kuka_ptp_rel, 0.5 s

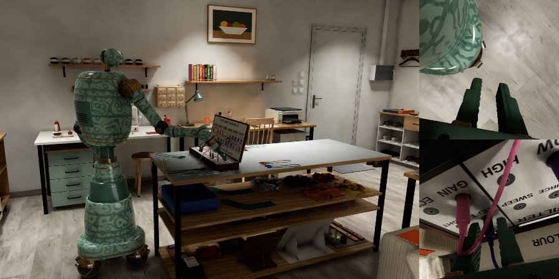R joints 28 20 69 65 21 -67 -13, 365 -739 868, 44 -45 -77, 70 71 -1, 21. L joints -13 10 -16 59 27 -60 26, 106 260 554, -19 0 -98, -1 100 0, 20. Torso joints 420. Base. Camera -1311 -1936 1404, 77 60 -20, 62 -79 1

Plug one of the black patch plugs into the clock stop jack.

R: PTP_REL {A1 -2.50, A2 -8.16, A3 6.14, A4 25.74, A5 10.24, A6 -21.16, A7 1.00}
R: GRIP(23.7)
L: PTP_REL {A1 -0.06, A2 -0.01, A3 0.00, A4 0.08, A5 -0.06, A6 0.00, A7 0.06}
